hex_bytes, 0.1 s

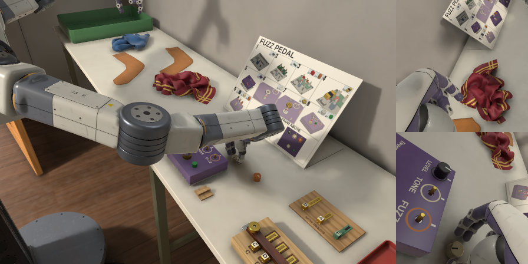R 124 606 695, 0 100 1, -36 -1 93, 32, tips 15 23 124, 24 70 125, 7 71 125, -10 40 66, -21 39 60. L -254 301 1184, 1 100 -1, -99 1 14, 36, tips 15 -12 125, 14 -82 125, 6 -44 74, -10 -40 66, -22 -39 60. Base. Camera 627, 1 60 80, 100 -1 0

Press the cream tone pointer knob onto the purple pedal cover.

800800800800800800A8C8008008008008008008008008008008008008008008008008008008008008009FB800800800800800800800800800800800800800800800800800800
